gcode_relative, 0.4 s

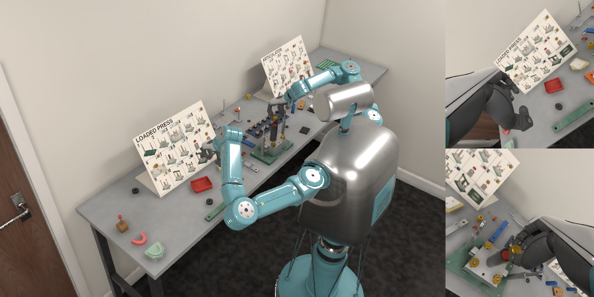R 485 -161 213, 0 0 -100, 100 0 0, 17, tips 16 30 124, 24 62 125, 6 63 125. L 436 350 297, 0 1 -100, -100 1 0, 20, tips 17 -23 106, 17 -71 107, 7 -44 74. Base. Camera -392 1235 1388, 50 -58 -64, -75 -66 0

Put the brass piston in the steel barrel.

T1 G91 G1 X0.3 Y-0.2 Z-15.5 A0.0 B0.0 C0.0 S2.2
T2 G91 G1 X0.0 Y0.0 Z0.0 A0.0 B0.0 C0.0 S19.5
